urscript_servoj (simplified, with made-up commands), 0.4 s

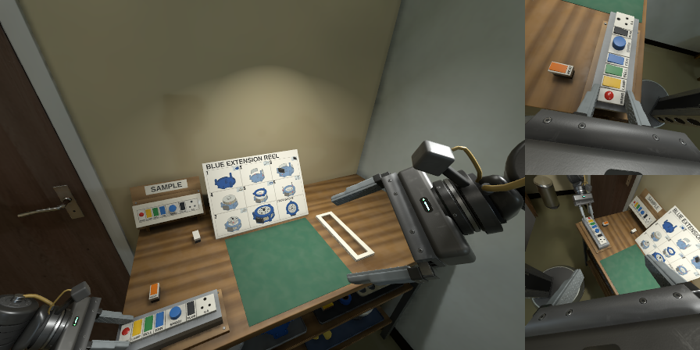R joints 104 44 -53 141 -67 16 -80, 378 -86 384, 21 73 -66, 91 10 40, 110. L joints 85 99 -113 134 -32 5 -124, 322 360 66, 33 -60 -72, -88 -48 -1, 45. Torso joints 748. Base. Camera 140 13 611, 86 12 -49, 14 -99 0
right: servoj([1.8171, 0.7666, -0.9173, 2.4569, -1.1635, 0.2862, -1.3934])
right: rq_move(0)
left: servoj([1.4895, 1.7301, -1.9736, 2.3458, -0.5544, 0.0928, -2.1725])
left: rq_move(151)
set_torso([0.748])
set_base([0.000, 0.000, 0.0000])

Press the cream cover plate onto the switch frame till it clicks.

right: servoj([1.8133, 0.7695, -0.9220, 2.4464, -1.1702, 0.2824, -1.3996])
left: servoj([1.4957, 1.7352, -1.9559, 2.3526, -0.5755, 0.0997, -2.1562])
left: rq_move(119)
set_base([0.000, 0.000, 0.0003])
